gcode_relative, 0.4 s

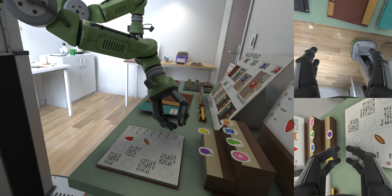R 559 -47 64, 48 -45 -75, -81 11 -58, 14, tips 18 -15 147, 18 15 147, -18 15 146, -18 -14 146. L 336 410 227, 0 0 -100, 0 -100 0, 126, tips 18 74 147, 18 -74 147, -18 -74 147, -18 74 147. Base. Camera 522 -475 284, -12 94 -33, 99 14 5

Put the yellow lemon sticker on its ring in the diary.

T1 G91 G1 X47.1 Y1.2 Z-12.9 A-1.9 B-15.0 C0.0 S14.3
T1 M100 (middle) 0.0 -1.5 -0.3
